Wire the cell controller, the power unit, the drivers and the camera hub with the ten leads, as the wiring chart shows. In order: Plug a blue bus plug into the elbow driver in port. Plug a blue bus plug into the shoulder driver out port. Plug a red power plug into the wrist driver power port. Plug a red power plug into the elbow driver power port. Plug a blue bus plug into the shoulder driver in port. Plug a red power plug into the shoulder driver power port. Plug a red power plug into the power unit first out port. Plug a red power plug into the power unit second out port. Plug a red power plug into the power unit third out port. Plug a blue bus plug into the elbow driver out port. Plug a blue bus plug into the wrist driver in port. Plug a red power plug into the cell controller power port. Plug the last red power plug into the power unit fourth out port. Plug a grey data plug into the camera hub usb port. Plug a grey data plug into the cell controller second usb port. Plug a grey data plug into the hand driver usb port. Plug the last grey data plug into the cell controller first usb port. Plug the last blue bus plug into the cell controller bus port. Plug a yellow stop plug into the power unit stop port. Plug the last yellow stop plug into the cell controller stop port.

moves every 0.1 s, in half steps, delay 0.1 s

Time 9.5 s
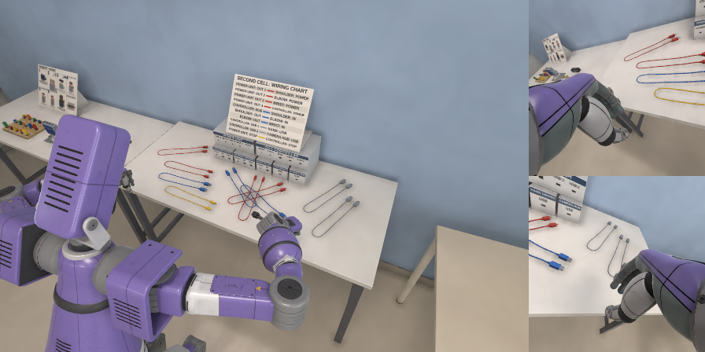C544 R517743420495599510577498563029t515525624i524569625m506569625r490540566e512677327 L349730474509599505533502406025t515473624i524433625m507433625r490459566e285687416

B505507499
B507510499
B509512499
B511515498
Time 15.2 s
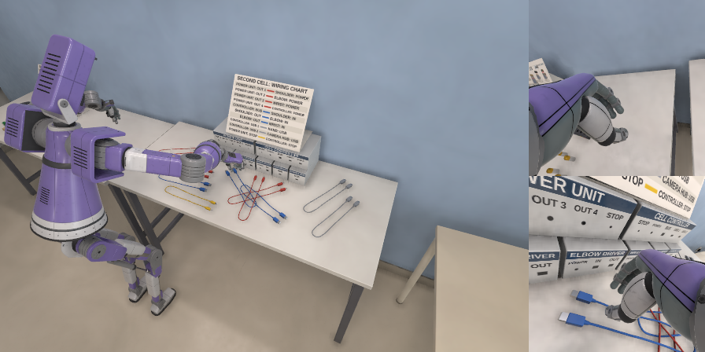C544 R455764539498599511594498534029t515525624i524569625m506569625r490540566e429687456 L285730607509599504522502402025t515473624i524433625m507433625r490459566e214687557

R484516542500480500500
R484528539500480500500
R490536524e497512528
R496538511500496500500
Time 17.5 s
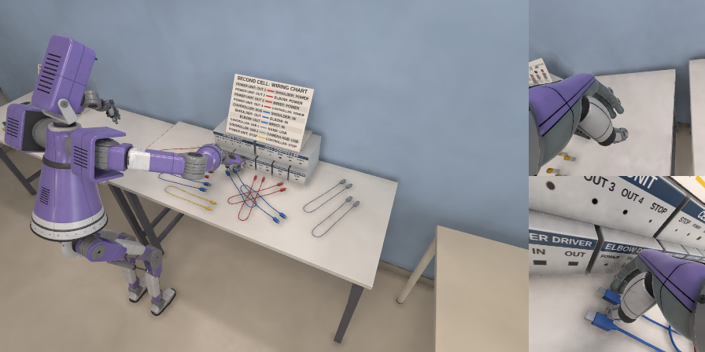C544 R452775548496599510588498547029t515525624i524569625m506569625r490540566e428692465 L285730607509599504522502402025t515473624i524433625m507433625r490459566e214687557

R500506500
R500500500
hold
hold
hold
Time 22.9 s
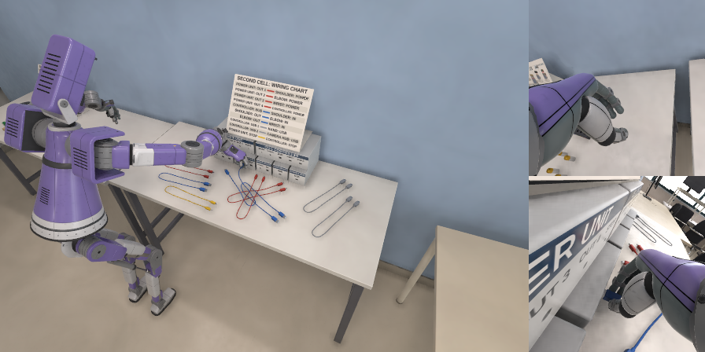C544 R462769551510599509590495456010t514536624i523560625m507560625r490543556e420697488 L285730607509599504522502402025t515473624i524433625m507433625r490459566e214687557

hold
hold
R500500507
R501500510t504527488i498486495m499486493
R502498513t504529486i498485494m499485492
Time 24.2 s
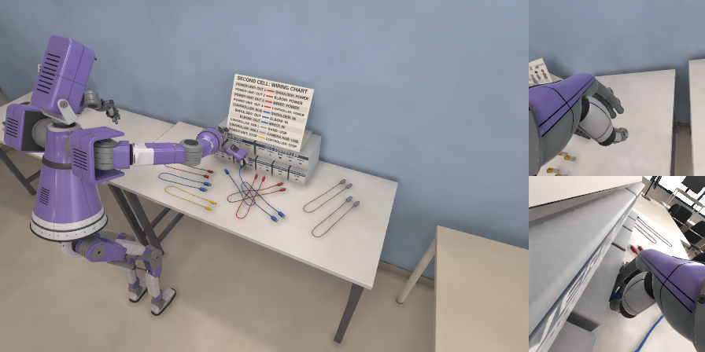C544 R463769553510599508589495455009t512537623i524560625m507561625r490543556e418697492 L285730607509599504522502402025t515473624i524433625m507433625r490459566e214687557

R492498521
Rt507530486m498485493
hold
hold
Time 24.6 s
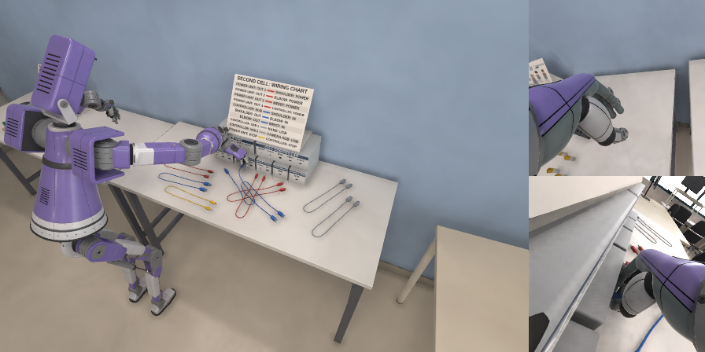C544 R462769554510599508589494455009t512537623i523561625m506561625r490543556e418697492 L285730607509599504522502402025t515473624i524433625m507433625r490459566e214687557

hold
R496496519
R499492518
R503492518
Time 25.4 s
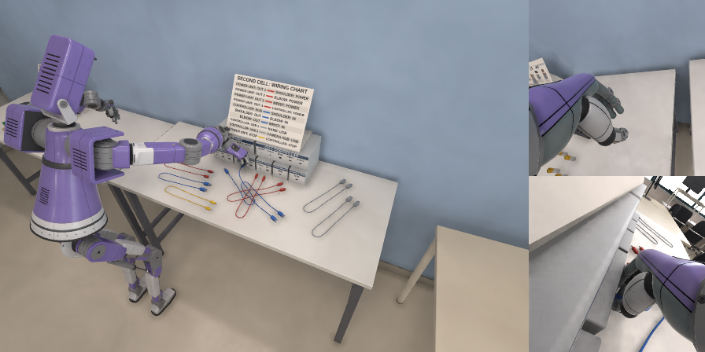C544 R464769554509599508589495456008t509536623i522559625m506560625r490543556e418697493 L284730607509599504522502403025t515473624i524433625m507433625r490459566e214687557

R512502514
R507506516
R501508517
R497508521
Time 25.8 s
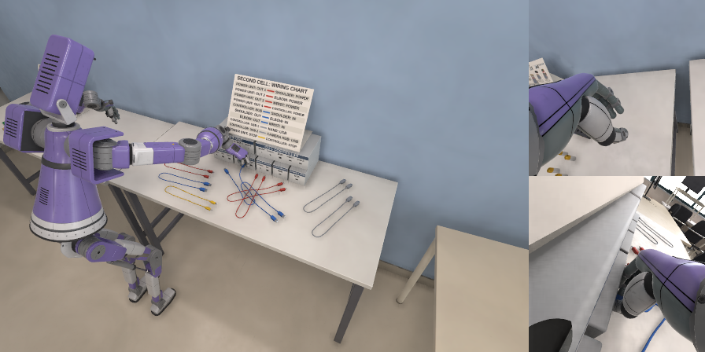C544 R464769554510599508589495455008t508536623i522558625m506560625r490543556e417698494 L284730607510599504522502402025t515473624i524433625m507433625r490459566e214687557

R491506523
R488502523
R487500525
R492498521
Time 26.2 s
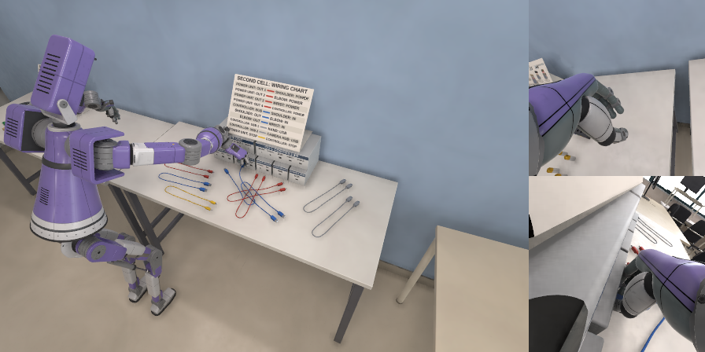C544 R463769555511599508589494455009t509537623i522560625m506561625r490543556e417698494 L285730607509599504522502402025t515473624i524433625m507433625r490459566e214687557

R498498520
R500498519
hold
hold
hold
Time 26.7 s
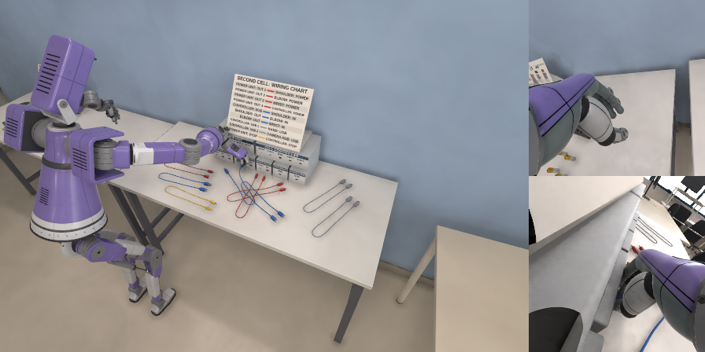C544 R463769555510599508589495455009t510537623i522561625m506561625r490543556e417698494 L285730607509599504522502402025t515473624i524433625m507433625r490459566e214687557

R500498512
R501500503
R500500500502496501500
R498500499
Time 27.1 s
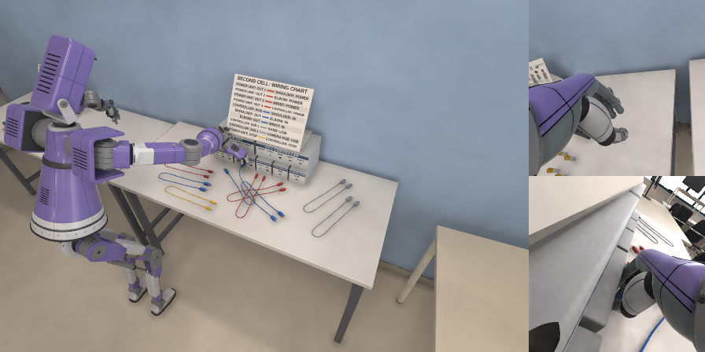C544 R463769554510599509590495456009t511537623i522560625m506561625r490543556e418698492 L285730607509599504522502403025t515473624i524433625m507433625r490459566e214687557

R498500499
hold
hold
Rt503516494i499492497m499492497
Rt499500500i499500500m500499500
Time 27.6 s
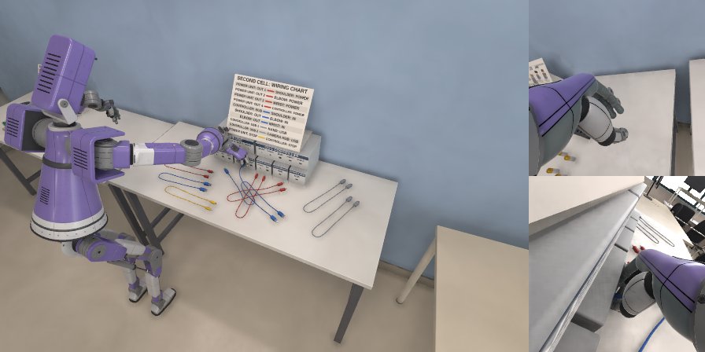C544 R463769554510599509590496456009t512537623i523561625m506561625r490543556e419698491 L285730607509599504522502403025t515473624i524433625m507433625r490459566e214687557

Rt500499500i500501500m500501500
Rt500499500i500501500m500502500
R500500500t500499500i500502500
Rt500498500i500503500m500502500
Rt502492500i500506500m500505500r500499504
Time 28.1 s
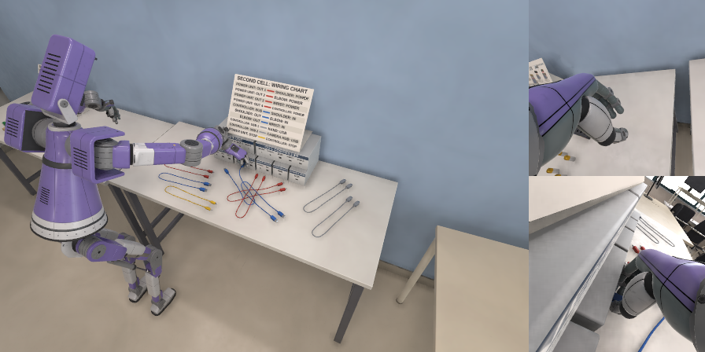C544 R463769554509599509590496457014t511534624i523563626m506564625r490543556e418698491 L285730607509599504522502402025t515473624i524433625m507433625r490459566e214687557

Ri501506500r500498506
Rt503495501i501506500m500502500r500497507
Rr500499505
R499492495500498500500i501503500r500500504
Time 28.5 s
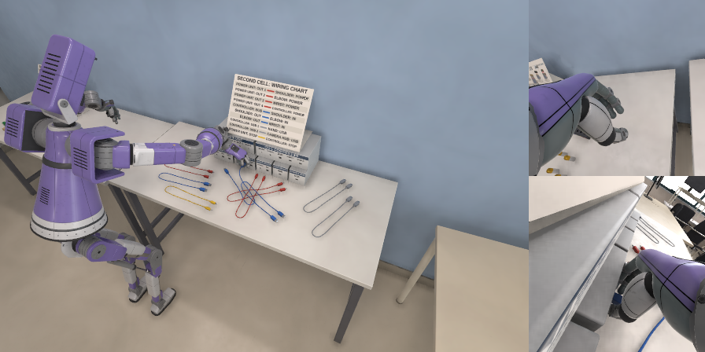C544 R463769554509599509590496456026t514527624i523569625m506568625r490540562e418698491 L285730607509599504522502402025t515473624i524433625m507433625r490459566e214687557

R493478484500492500500t501500500r500500503
R488466474500484500500i501499500
R483462466499474502500i500496500e535468433
R479464464499468502500i500495500
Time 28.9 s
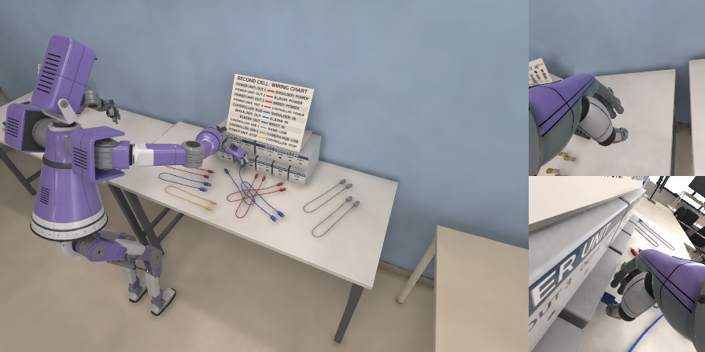C544 R461764550509599510593495464027t515527625i524571625m506567625r490540566e424693481 L285730607509599504522502402025t515473624i524433625m507433625r490459566e214687557

R478470466501466503500
R479474469501466503500
R478482471499466502500
R479486473499466502500
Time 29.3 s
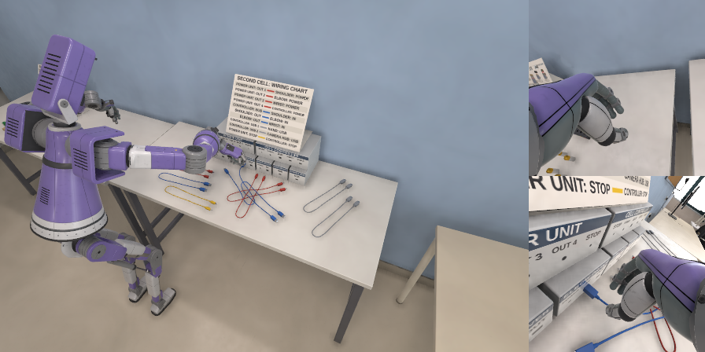C544 R456757543505599512599496488025t515527625i524567625m506567625r490540566e429688466 L285730607509599504522502402025t515473624i524433625m507433625r490459566e214687557

R480492474499466502500
R482498475499466502500
R483504478499466502500
R484510484499466502500
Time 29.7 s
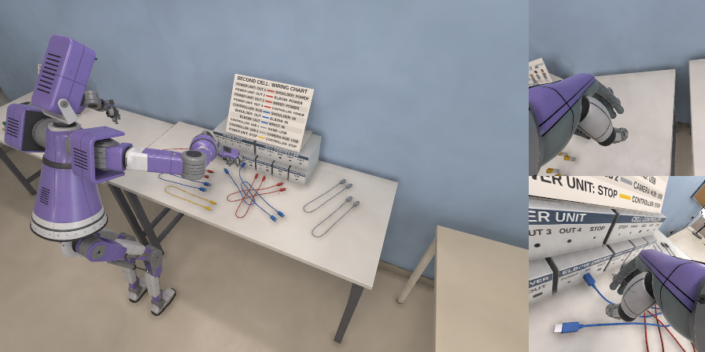C544 R452756538502599512599496514025t515527625i524566625m506567625r490540566e430685456 L285730607509599504522502402025t515473624i524433625m507433625r490459566e214687557

R486514485499466502500
R489518487499466502500
R490522489499466502500
R492526493499470502500
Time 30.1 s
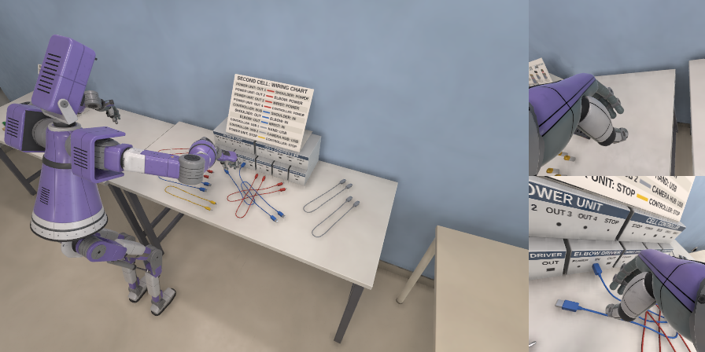C544 R449759535498599511592498538025t515527625i524566625m506567625r490540566e429684449 L285730607509599504522502402025t515473624i524433625m507433625r490459566e214687557

R496528495499478502500
R499522497502486501500
hold
hold
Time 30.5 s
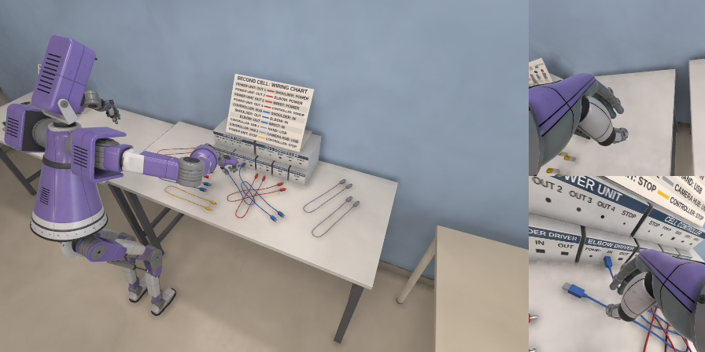C544 R448764534496599510586498551025t515527625i524566625m506567625r490540566e429684448 L285730607509599504522502402025t515473624i524433625m507433625r490459566e214687557

hold
R483512532500498500500e503508534
R468526562500496500500
R465548570
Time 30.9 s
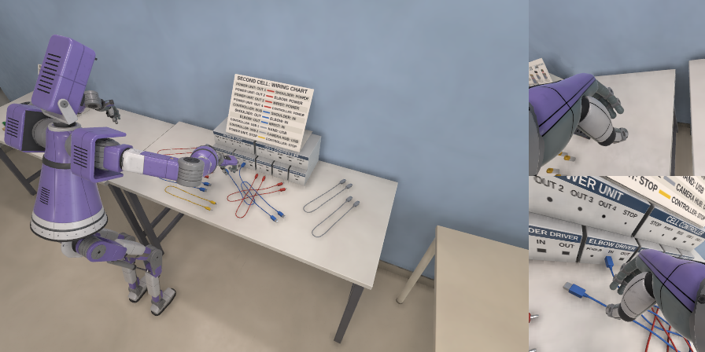C544 R446766538496599511585498552025t515527625i524566625m506567625r490540566e429686454 L285730607509599504522502403025t515473624i524433625m507433625r490459566e214687557

R475562550498498499500
R485544526
R495516509
R500502500
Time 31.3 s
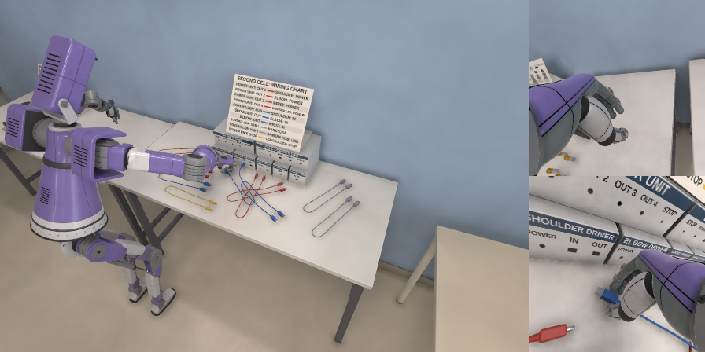C544 R441775547496599510584498553024t515527625i524566625m506567625r490540566e428693462 L285730607509599504522502402025t515473624i524433625m507433625r490459566e214687557

hold
hold
Rt500505500i500495500m500494500
Rm500490500
Rt500505500i500495500m500495500
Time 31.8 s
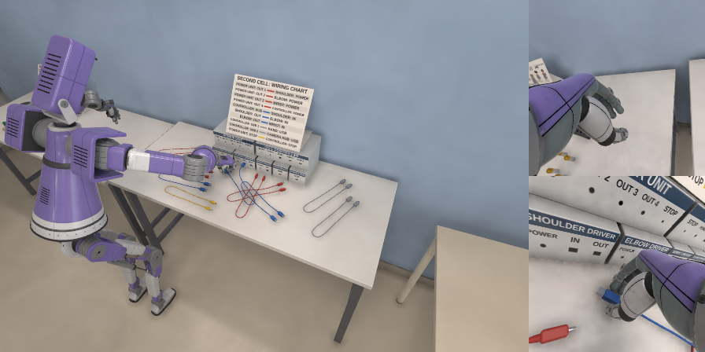C544 R441775547496599510584498553020t515529625i524564626m506564625r490540566e428693462 L285730607509599504522502402025t515473624i524433625m507433625r490459566e214687557

Rt500505500i500494500m500495500
Rt500501500i500497500m500499500
Rt501508498i499497499m500496499r500500499
Rt501516494i498494497m499492496r500500497
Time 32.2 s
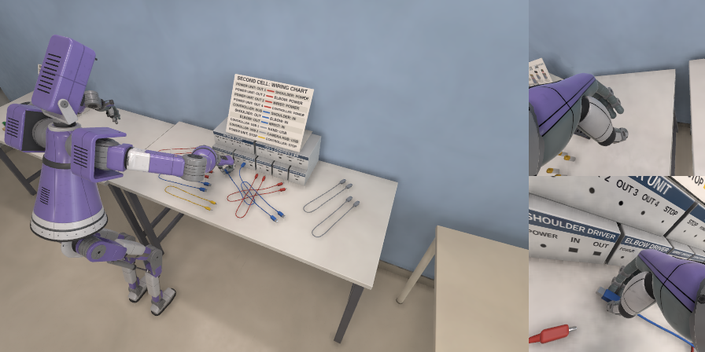C544 R441775547496599510584498554013t515532625i524560626m506559625r490540566e428693462 L285730607509599504522502402025t515473624i524433625m507433625r490459566e214687557

Rt502522491i498491496m499490495
Rt502520492r500500497
R500496500502502501500t502520492i498489496m499489495r500500497
R501488498502504501500t502520493
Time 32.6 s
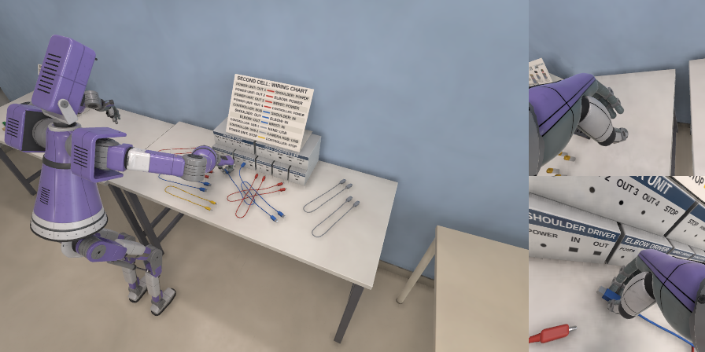C544 R441776547496599510584498553010t515534624i524560625m506558625r490540563e428693462 L285730607509599504522502402025t515473624i524433625m507433625r490459566e214687557

R499478497500512500500r500500497
R497470498500526500500r500501497
R494468499500534500500
R490472497500536500500
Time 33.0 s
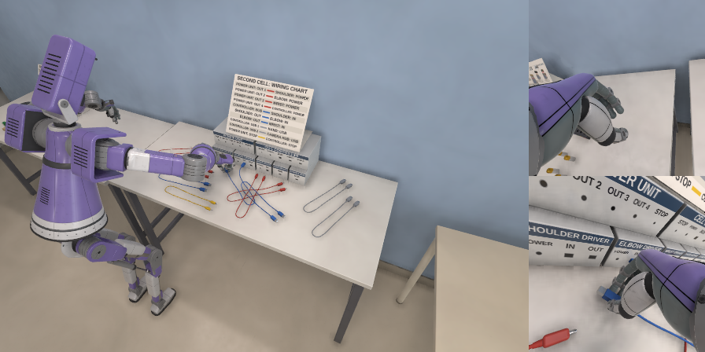C544 R441771546497599511591498542010t515534624i523559625m505558624r490541559e428692463 L285730607509599504522502402025t515473624i524433625m507433625r490459566e214687557

R489476496500534500500t501520493m500490496r500501498
R488480497500534500500
R487484499500536500500e497502528
R484488500500534500500r500501499
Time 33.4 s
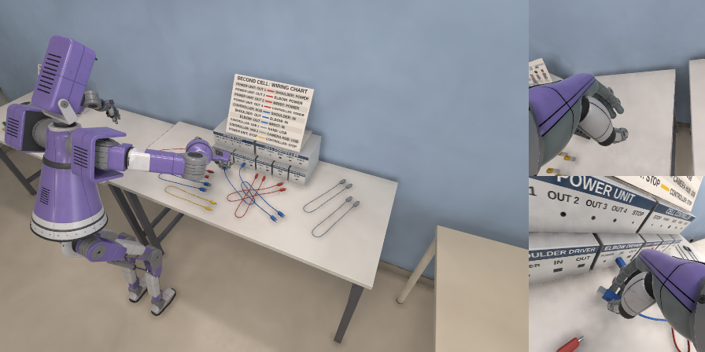C544 R439766546500599512599498517010t515534624i523559625m505558625r490542557e428693467 L285730607509599504522502402025t515473624i524433625m507433625r490459566e214687557

R484490500498536499500
R486496501498534499500
R486500501500534500500
R488504500500536500500
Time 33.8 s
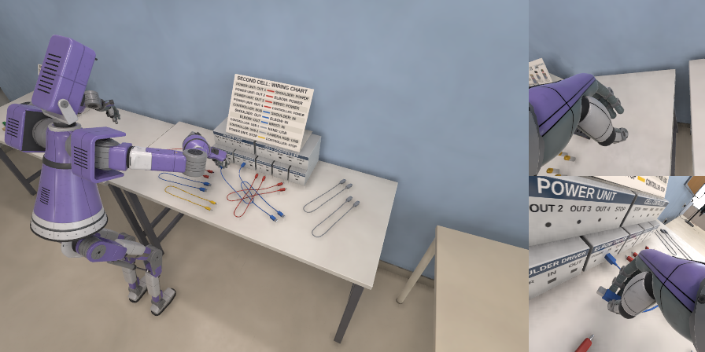C544 R436764546503599511600498491010t514534624i523559625m505558625r490543556e426695473 L285730607509599504522502403025t515473624i524433625m507433625r490459566e214687557

R490510501500536500500
R491514504500534500500
R494516506500532500500
R499520506498524499500e486510531
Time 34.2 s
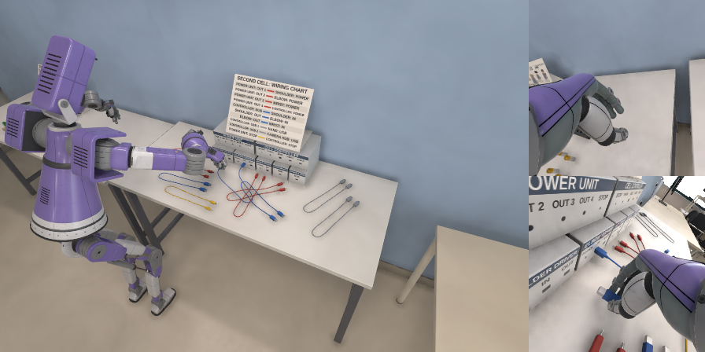C544 R434766546506599511594498466010t514534624i523559625m505558625r490543556e423699480 L285730607509599504522502403025t515473624i524433625m507433625r490459566e214687557

R500518504498514499500
R501508503500506500500i499491497m500489495
hold
hold
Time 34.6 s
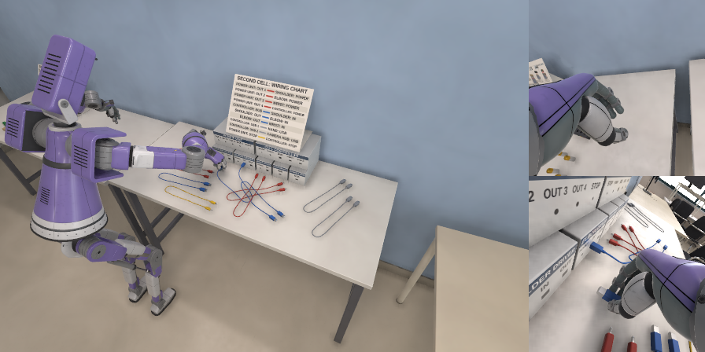C544 R434769547507599510590498457010t514534624i523559625m506558625r490543556e421700483 L285730607509599504522502402025t515473624i524433625m507433625r490459566e214687557

hold
R511500525500496500500
R522500548499492502500
R524498554499492502500
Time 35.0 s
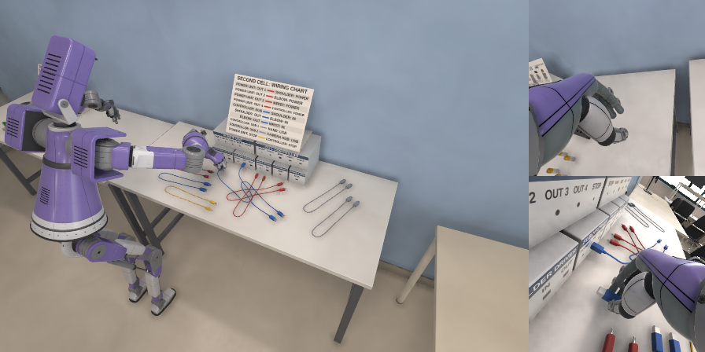C544 R435769550507599510591498459010t514534624i523559625m506558625r490543556e420700487 L285730607509599504522502403025t515473624i524433625m507433625r490459566e214687557

R521498543498494499500
R515500530
R510500522
R508500521
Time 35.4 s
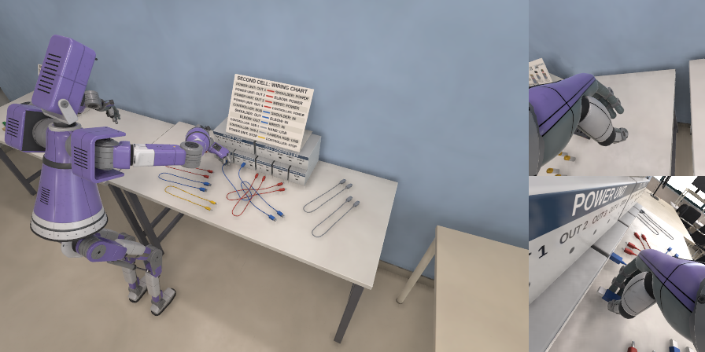C544 R439769558506599508592498462010t514534624i523559625m506558625r490543556e417700493 L285730607509599504522502403025t515473624i524433625m507433625r490459566e214687557

R508498518
hold
hold
R501500503
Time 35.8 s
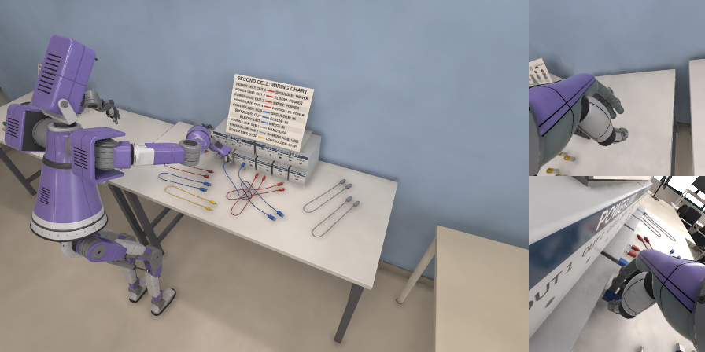C544 R440769561506599508592498462010t514534624i523559625m506558625r490543556e416700495 L285730607509599504522502402025t515473624i524433625m507433625r490459566e214687557

hold
hold
R501500505t502524490i498489496m499487493
R502500508t503530486i498486494m499484491
